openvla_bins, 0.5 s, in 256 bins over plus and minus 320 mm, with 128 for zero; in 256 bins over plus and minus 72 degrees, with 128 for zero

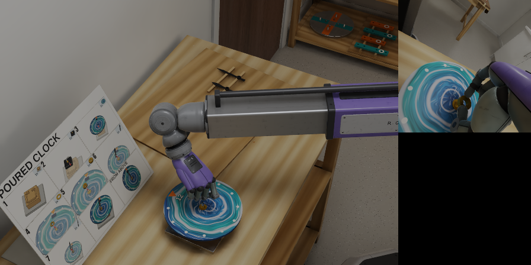R 3 159 1644, -2 71 70, 71 51 -49, 1, tips 18 32 104, 19 63 104, 6 33 75, -8 29 67, -17 31 59. Base. Camera 1369, 1 -71 -70

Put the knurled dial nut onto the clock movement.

130 132 127 129 123 123 0 128 128 128 128 128 128 128 128 128 128 128 128 128 128 128 128 128 128
